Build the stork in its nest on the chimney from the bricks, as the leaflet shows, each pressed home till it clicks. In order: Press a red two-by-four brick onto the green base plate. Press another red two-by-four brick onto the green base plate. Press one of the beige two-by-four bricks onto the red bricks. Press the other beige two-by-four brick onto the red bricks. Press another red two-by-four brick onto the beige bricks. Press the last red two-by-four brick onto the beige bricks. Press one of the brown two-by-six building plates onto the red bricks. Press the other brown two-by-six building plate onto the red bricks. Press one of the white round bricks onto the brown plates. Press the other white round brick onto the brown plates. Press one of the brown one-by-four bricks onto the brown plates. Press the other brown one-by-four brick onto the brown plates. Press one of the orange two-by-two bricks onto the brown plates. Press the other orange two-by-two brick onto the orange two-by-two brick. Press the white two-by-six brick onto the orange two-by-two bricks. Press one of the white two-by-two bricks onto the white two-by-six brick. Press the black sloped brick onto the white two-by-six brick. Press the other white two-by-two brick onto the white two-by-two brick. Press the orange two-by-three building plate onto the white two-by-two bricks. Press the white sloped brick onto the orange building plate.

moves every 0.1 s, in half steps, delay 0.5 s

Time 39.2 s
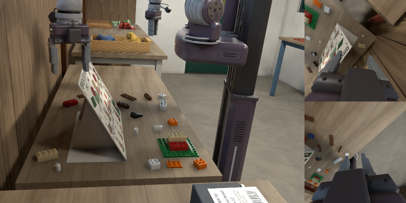C520 R504551654500600500544500590037e536439623 L442553454500600500415500447080e492456481

hold
hold
hold
hold
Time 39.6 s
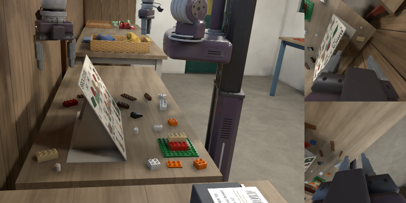C520 R496551661500600500545500589037e528439629 L432553461500600500414500448080e482455487

hold
hold
L496514494
L486534490
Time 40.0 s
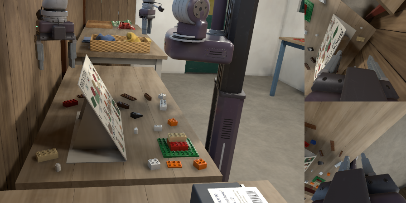C520 R497551660500600500545500589037e528439629 L432553460500600500414500448080e481456487

L480554486
L476568484
L478580484
L482588486
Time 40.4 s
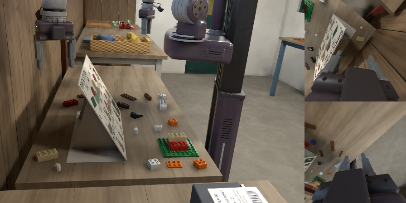C520 R497551660500600500545500589037e528439629 L432553460500600500414500448080e481456487

L486592488
L492594492
L496596496
L500596500
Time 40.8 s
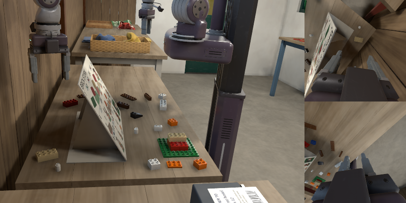C520 R497551660500600500545500589037e528439629 L427566457501600500414501448080e474469483

L502596500
L502594500498498502500
L502582500
L502568502
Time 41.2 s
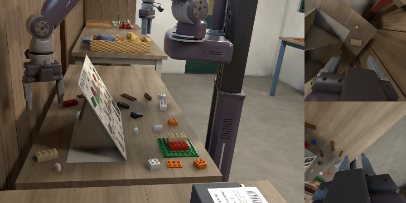C520 R497551660500600500545500589037e528439629 L424587454501600500414501448080e468486479

L502548502
L502530502
L502512500
hold
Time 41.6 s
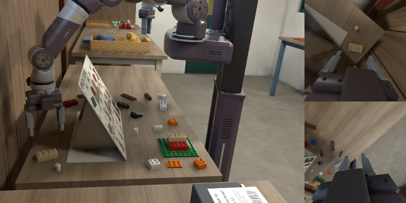C520 R497551660500600500545500589037e528439629 L423608454501600500415501448080e466504478

hold
hold
hold
L498506504
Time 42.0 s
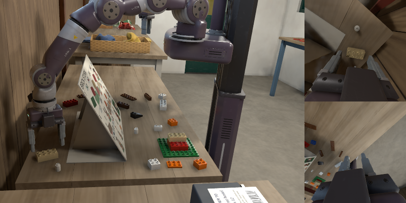C520 R497551660500600500545500589037e528439629 L423617454501600500415500448080e466511478

L494516504500502500500
L496528504
L500532502
L502524500500500502500
L502514500
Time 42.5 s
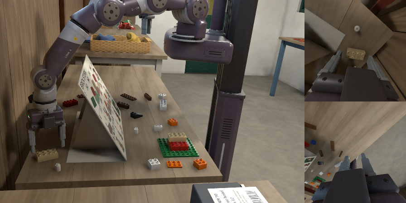C520 R497551660500600500545500589037e528439629 L423618454500600500415500448080e466511478

hold
hold
hold
hold
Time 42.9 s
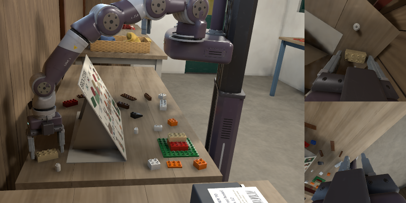C520 R497551660500600500545500589037e528439629 L422625455500600500414500448080e466519479

hold
L502498500500500500460
L502498500500500500460
L502498502500500500460
L500498502500500500490
L500498500500500500490
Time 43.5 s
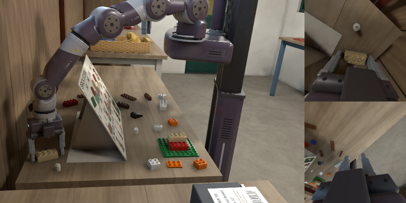C520 R497551660500600500545500589037e528439629 L422626455500600500414500448080e466520479

L502498500500500500490
hold
hold
hold
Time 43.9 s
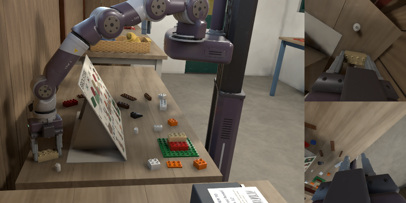C520 R497551660500600500545500589037e528439629 L422626455500600500414500448062e466520479

hold
L510480492
L518464482
L529452468500502500500
L541444453500504500500
L551438441500506500500
L557440437500508498500
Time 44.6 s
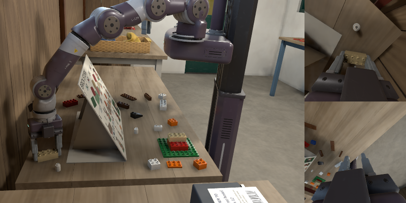C520 R497551660500600500545500589037e528439629 L423625455500600500414500448062e466518478

L559440433500508498500
L559438431500508498500
L561438431500510498500
L563440435500510498500
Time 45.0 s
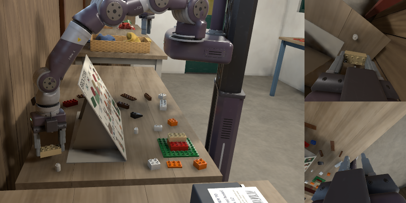C520 R497551660500600500545500589037e528439629 L429615446499600500413499450062e470505471

L569444439500508498500
L579452445500508498500
L591468466500508498500
L600486490500508498500
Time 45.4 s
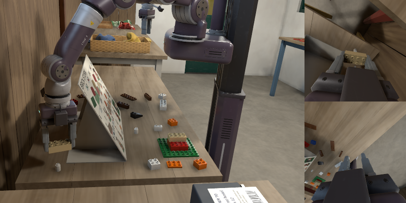C520 R497551660500600500545500589037e528439629 L442602431499600500410499456062e479493463

L602500514500508500500
L601512532500510500500
L597518544500510498500
L595520552500508498500
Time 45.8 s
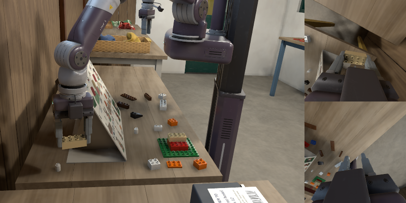C520 R497551660500600500545500589037e528439629 L458591418499600500407499462062e490484457

L593520556500508498500
L589522559500508498500
L589522559502508498500
L589522557502508498500
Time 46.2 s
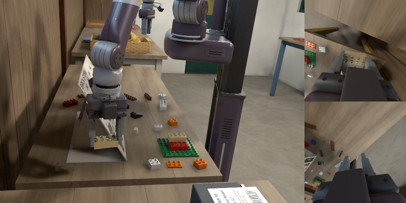C520 R497551660500600500545500589037e528439629 L479592422499600500405499469062e500477455

L589522557500508498500
Re500502500 L591524559500510500500e556512481
L589522559500510500500e566516481
L585522555500508500500e570520489
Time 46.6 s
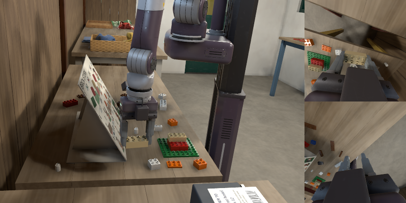C520 R497551660500600500545500589037e528439629 L499598434499600500403499475062e509475454

L577518549500506498500e566522493
L563516543500504498500
L544512529500502498500
L528506520
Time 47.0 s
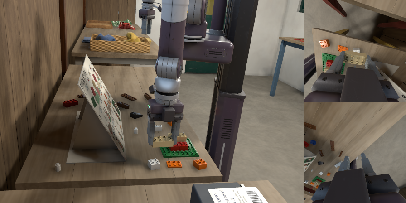C520 R497551660500600500545500589037e528439629 L519603447499600500402499482062e522477451

L512502508
hold
hold
hold
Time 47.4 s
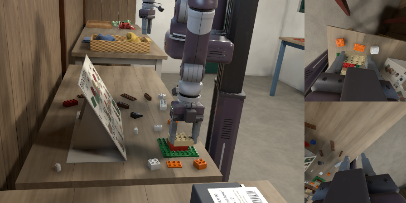C520 R497551660500600500545500589037e528439629 L533607456499600500401499486062e533480450

hold
hold
L500500502
hold
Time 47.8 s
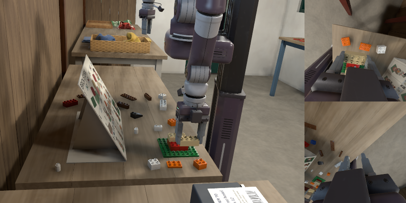C520 R497551660500600500545500589037e528439629 L537608458500600500401500486062e537482450

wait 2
B502496500
B506484501
B510470502
B513460502
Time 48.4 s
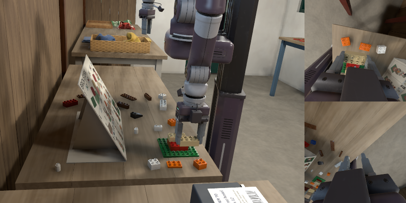C520 R497551660500600500545500589037e528439629 L536608458500600500401500486062e537482450

B514459502
B512467502
B507481501
hold
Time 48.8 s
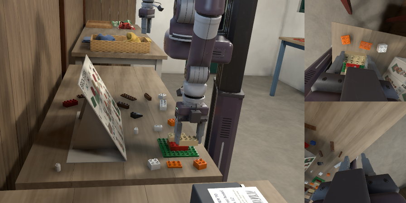C520 R496550663500600501545499589037e527439632 L536609462500600501401500486062e536482453

hold
hold
hold
hold
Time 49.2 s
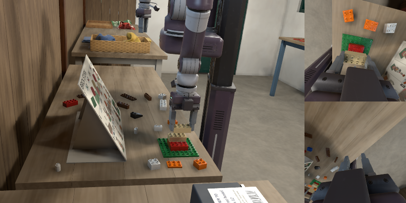C520 R491552683500600499545501589037e523439649 L533607481500600499401500485062e534482470

hold
hold
hold
L500512496
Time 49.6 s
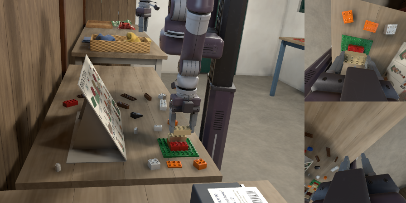C520 R492550680500600500545500589037e523439650 L533608479500600500401500485062e533482471

L500522498
L500522500
L500514500
L500506500
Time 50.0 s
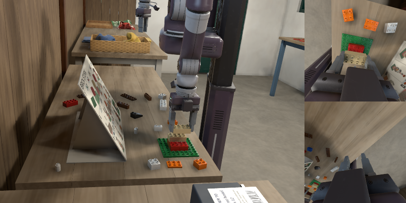C520 R492551681500600500545500589037e523439650 L533608480500600500401500485062e533482471

hold
L500500502
hold
hold
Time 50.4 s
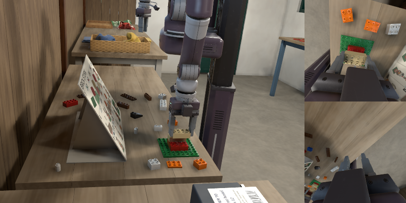C520 R492551681500600500545500589037e523439650 L533612479500600500401500485062e533487470

hold
hold
hold
L498502498
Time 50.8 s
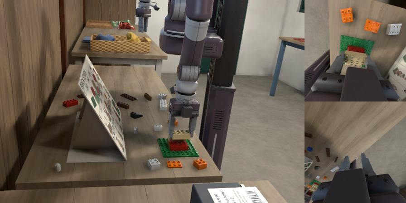C520 R492551681500600500545500589037e523439650 L533613479500600500401500485062e533487470

L496508498
L496518500
L498526502
L500524502
L500516502
L500508502
hold
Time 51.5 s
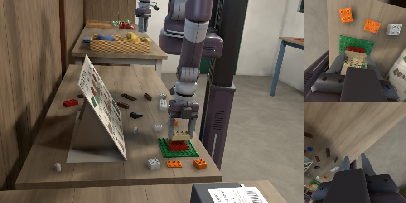C520 R492551681500600500545500589037e523439650 L532614478500600500401500485062e533488469

hold
hold
hold
hold
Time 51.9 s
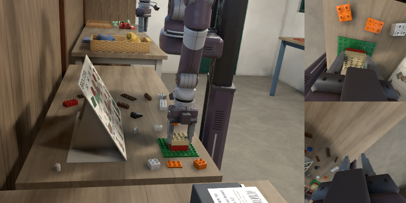C520 R492550681500600500545500589037e523439650 L532619479500600500401500485062e533493468

hold
L500516502
L500528502
L500526502
L500522502
L500512502
L500504502
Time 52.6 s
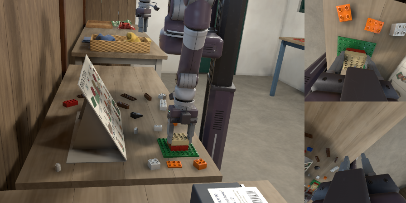C520 R492551681500600500545500589037e523439650 L532619479500600500401500485062e533494468

L500502502
hold
hold
L500502502502500500510
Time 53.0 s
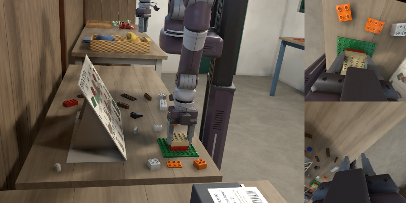C520 R492551681500600500545500589037e523439650 L532620479500600499401499485062e533494468

L500502502502500500509
hold
hold
hold
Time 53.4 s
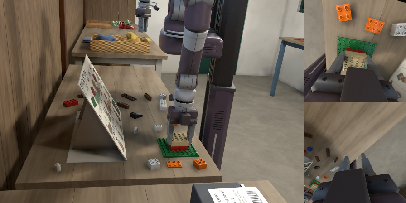C520 R492551681500600500545500589037e523439650 L532620479500600499401500485062e533494468

hold
hold
L498478502
L492456506
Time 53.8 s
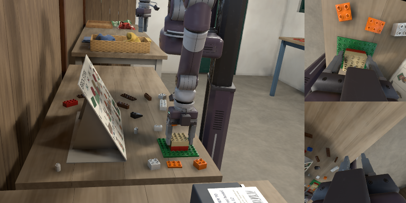C520 R492550681500600500545500589037e523439650 L532620479500600500401500485071e533495468

L482440518
L471432532
L453430549500504500500
L441436561500508500500
L433444567500512500500
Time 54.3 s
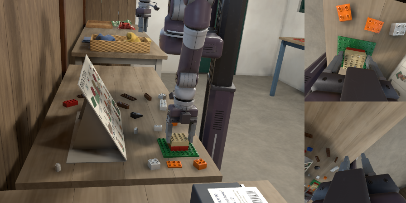C520 R492550681500600500545500589037e523439650 L531615479500600500401500485071e532490469

L431450569502514502500
L431452571502516502500
L429452573502518502500
L429454573502516502500
